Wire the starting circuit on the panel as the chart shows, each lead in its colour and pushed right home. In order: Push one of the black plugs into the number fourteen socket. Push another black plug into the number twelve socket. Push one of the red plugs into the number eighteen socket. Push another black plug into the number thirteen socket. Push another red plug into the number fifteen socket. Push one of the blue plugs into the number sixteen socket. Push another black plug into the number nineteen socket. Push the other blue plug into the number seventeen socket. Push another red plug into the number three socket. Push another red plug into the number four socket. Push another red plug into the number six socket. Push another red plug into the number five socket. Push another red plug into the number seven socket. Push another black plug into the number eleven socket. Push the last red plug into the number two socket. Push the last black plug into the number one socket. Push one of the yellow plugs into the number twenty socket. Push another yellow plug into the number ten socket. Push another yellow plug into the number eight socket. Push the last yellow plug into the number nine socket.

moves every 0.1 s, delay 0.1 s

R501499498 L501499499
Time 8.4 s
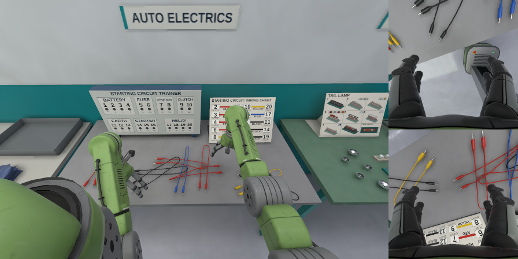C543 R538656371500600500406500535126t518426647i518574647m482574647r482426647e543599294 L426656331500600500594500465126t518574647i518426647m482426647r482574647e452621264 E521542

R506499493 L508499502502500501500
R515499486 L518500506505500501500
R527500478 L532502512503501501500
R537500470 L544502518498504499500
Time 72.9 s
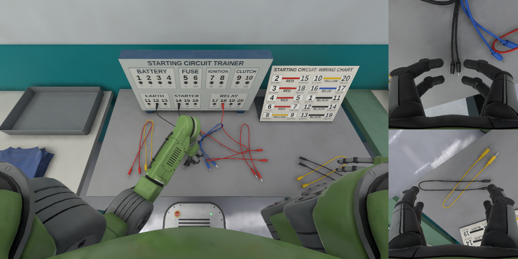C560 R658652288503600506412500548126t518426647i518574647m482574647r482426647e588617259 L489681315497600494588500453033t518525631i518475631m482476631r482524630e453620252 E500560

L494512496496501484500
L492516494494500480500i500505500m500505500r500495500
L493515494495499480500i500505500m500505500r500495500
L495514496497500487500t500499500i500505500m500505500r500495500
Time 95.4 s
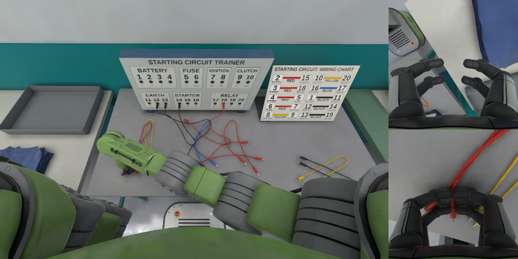C560 R424691305503600495585500552000t518493627i518507627m482510628r482489630e487603275 L337651282504600506410500544033t519524631i518476631m482476631r482524631e406607256 E500560

R504492499i500478485m500474482r500527480
R504479499499498499500i500478484 L501499500
R504462501500490500500t500516489i500477483m500473481r500528479e508496497
R509453503500480500500i500477482r500528478e510497497
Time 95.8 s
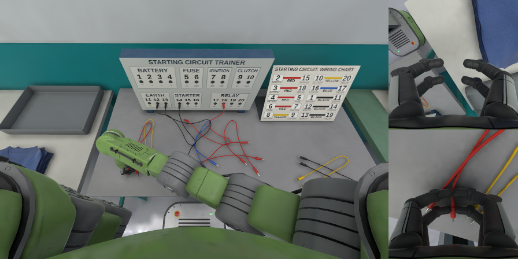C560 R425688304504600494585500553000t518493629i518507628m482510629r482489631e489603274 L337652282504600506410501544033t519524631i518476631m482476631r482524631e407607256 E500560

R521457510500470500500m500473480
R532468518499464499500i500476481m500472479r500529477
R539481523499462498500t500516487
R539488525500461498500
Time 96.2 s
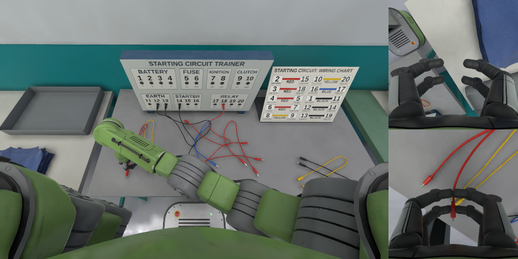C560 R432673309505600496559500581000t518494629i518507629m482510630r482489631e496606273 L337653282504600506410501544033t519524631i518476631m482476631r482524631e407608256 E500560

R538493524500461499500
R537493523500461499500
R536493522500462499500
R535493521500462499500
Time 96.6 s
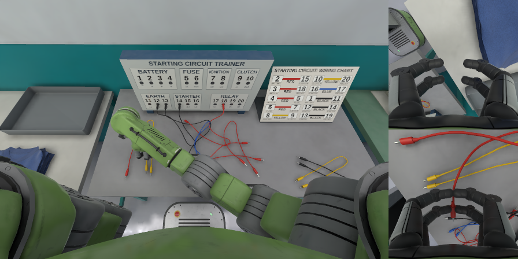C560 R447669319507600499509500600000t518494629i518507629m482510630r482489631e505610274 L337653282504600506410501544033t519524631i518476631m482476631r482524631e406608255 E500560

R535493521500462499500e517512503
R535494521500462498500e517514502 Le498501501
R536494522501462499500
R536492522501462499500
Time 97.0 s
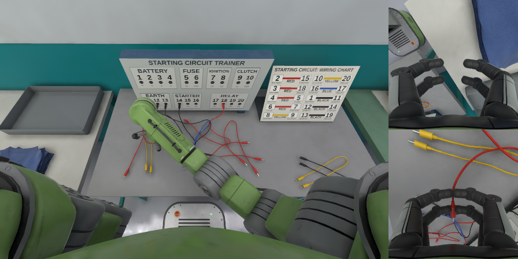C560 R461666328507600503456500590000t518494629i518507629m482510630r482489631e513614275 L337652282504600506410501544033t519524631i518476631m482476631r482524631e406607256 E500560

R537493522501461499500
R537494524500462499500
R538496528500462499500
R536500533501462499500
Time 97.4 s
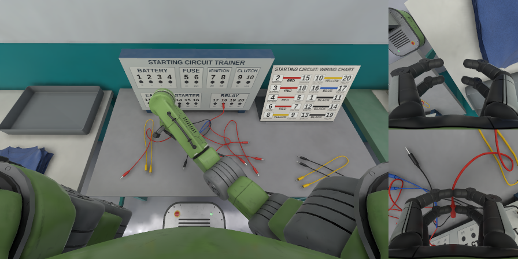C560 R475663338504600507416499554000t518494629i518507629m482510630r482489631e521618276 L337651282504600506410501544033t519524631i518476631m482476631r482524631e406607256 E500560

R529508541501463500500
R521516547501467500500
R511519546501479500500
R504517540
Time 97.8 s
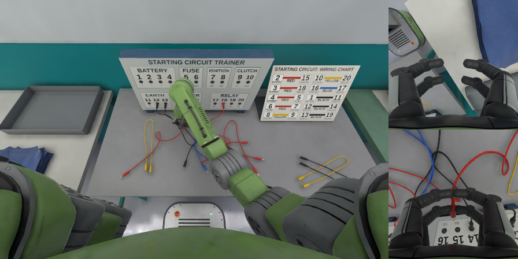C560 R487666355500600509400499506000t518494629i518507629m482510630r482489631e524619284 L336651282504600506410500544033t519524631i518476631m482476631r482524631e406607256 E500560

R500510529
R500504519502500500500
R500500509
R500499502501500500500
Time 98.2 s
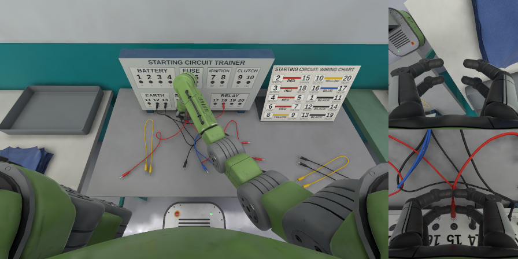C560 R488671368500600509400500498000t518494629i518507629m482510631r482489631e522615293 L336652282504600506410501544033t519524631i518476631m482476631r482524631e406607255 E500560

hold
hold
R501499499
hold
